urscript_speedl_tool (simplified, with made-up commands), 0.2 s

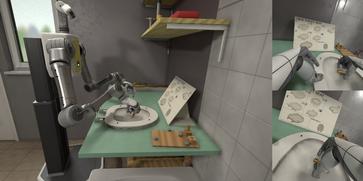R -9 470 935, 9 97 21, 97 -4 -23, 15, tips 16 28 122, 18 73 124, 7 47 80, -11 44 71. L -39 387 1096, 4 71 -71, -100 0 -6, 16, tips 15 -28 135, 16 -73 136, 7 -47 80, -11 -43 72. Base. Camera 1281, 1 30 95, 100 -2 0

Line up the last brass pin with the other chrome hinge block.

right: speedl(in_tool([0.023, 0.003, -0.100, 0.00, 0.00, 0.00]), a=5)
right: rq_move(219)
right: set_thumb([0.000, 0.000, 0.000])
right: set_index([0.000, 0.000, 0.000])
right: set_middle([0.000, 0.000, 0.000])
right: set_ring([0.000, 0.000, 0.000])
left: speedl(in_tool([0.000, 0.000, 0.000, 0.00, 0.00, 0.00]), a=5)
left: rq_move(217)
left: set_thumb([0.000, 0.000, 0.000])
left: set_index([0.000, 0.000, 0.000])
left: set_middle([0.000, 0.000, 0.000])
left: set_ring([0.000, 0.000, 0.000])
set_base([0.000, 0.000, 0.00])
